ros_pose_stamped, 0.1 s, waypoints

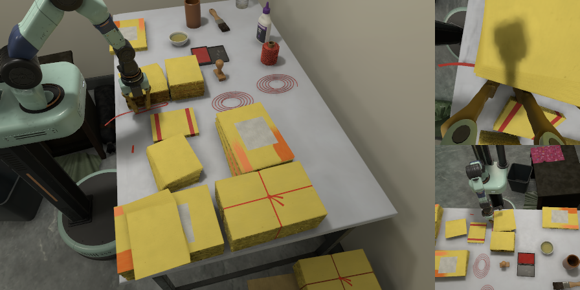R 301 69 23, -1 0 -100, 99 15 -1, 24. Camera 404 -657 717, 13 58 -80, 97 -23 0
pose: {position: {x: 0.3009, y: 0.0695, z: 0.0231}, orientation: {x: -0.651, y: -0.759, z: 0.002, w: 0.002}}
gripper: {position: 0.0244}

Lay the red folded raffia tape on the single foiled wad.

pose: {position: {x: 0.3001, y: 0.0707, z: 0.0131}, orientation: {x: -0.651, y: -0.759, z: 0.002, w: -0.003}}
